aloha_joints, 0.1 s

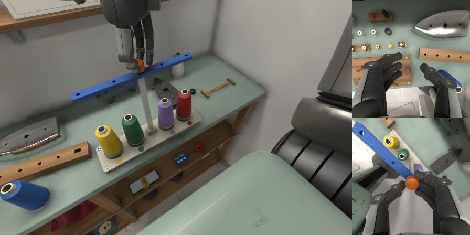R joints 160 25 -123 109 -73 58 -157, 423 -135 290, 1 1 -100, 78 -62 0, 24, tips 0 -20 145, 23 15 146, 0 22 147, -23 15 145. L joints 143 68 -121 119 -84 14 -139, 491 363 152, 29 -4 -96, -14 -99 0, 39, tips 0 29 145, 23 -28 146, 0 -28 146, -23 -28 147. Torso joints 561. Base. Camera 117 -40 482, 53 -34 -78, -54 -84 0
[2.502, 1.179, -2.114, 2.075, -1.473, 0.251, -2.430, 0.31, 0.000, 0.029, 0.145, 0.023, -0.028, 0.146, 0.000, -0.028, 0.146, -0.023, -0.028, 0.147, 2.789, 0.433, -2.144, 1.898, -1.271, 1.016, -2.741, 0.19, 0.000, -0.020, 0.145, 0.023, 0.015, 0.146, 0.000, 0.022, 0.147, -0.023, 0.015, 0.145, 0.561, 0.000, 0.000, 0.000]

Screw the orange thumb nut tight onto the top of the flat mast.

[2.501, 1.178, -2.114, 2.074, -1.473, 0.251, -2.430, 0.32, 0.000, 0.029, 0.145, 0.023, -0.028, 0.146, 0.000, -0.028, 0.146, -0.023, -0.027, 0.147, 2.778, 0.439, -2.139, 1.910, -1.263, 1.000, -2.726, 0.07, 0.000, -0.015, 0.144, 0.023, 0.015, 0.146, 0.000, 0.013, 0.144, -0.023, 0.015, 0.145, 0.561, 0.000, 0.000, 0.000]
